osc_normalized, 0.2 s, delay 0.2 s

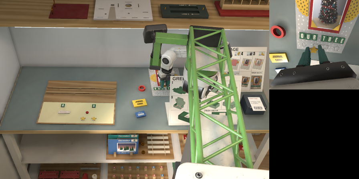R 771 115 865, 0 0 -100, 46 -89 0, 28. Base. Camera -706 215 2225, 72 5 -69, 9 -99 3

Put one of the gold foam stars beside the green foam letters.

[0.016, -0.208, -0.027, 0.000, 0.000, 0.000, 0.53, 0.000, 0.000, 0.000]
